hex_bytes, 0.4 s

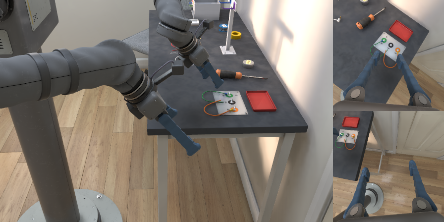R 38 493 612, 56 81 20, 34 0 -94, 124. L 151 536 937, 52 81 28, 49 -1 -87, 53. Camera 655, 0 58 81, 100 -1 0

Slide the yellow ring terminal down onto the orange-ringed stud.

8007FF8008008008000007EF7BA7CA7FC7FC7F0004
